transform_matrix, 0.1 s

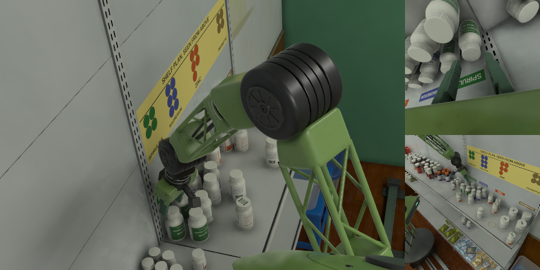R 729 240 113, 30 17 -94, -48 88 0, 48. Base. Camera -299 449 1145, 75 -24 -61, -38 -92 -11
matrix: -0.824 -0.480 0.301 0.729 -0.450 0.877 0.165 0.240 -0.343 0.001 -0.939 0.113; gripper: 0.048
base: 0.000 0.000 0.000

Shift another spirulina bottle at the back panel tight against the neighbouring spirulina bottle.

matrix: -0.824 -0.481 0.300 0.729 -0.451 0.877 0.166 0.239 -0.343 0.001 -0.940 0.103
